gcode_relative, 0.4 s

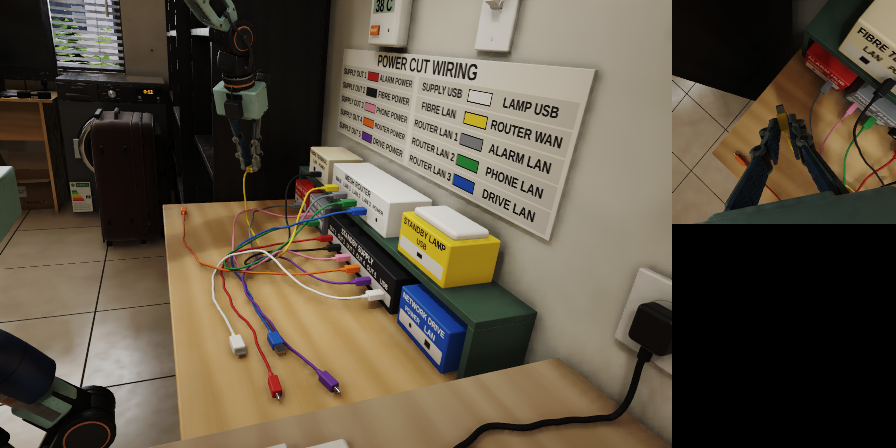R 508 369 871, 19 27 -95, 82 -57 0, 15. Camera 307 -653 1129, 36 86 -36, 93 -36 8

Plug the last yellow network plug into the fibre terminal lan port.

G91 G1 X20.4 Y-7.4 Z38.1 A-0.1 B0.0 C-16.5 S0.0
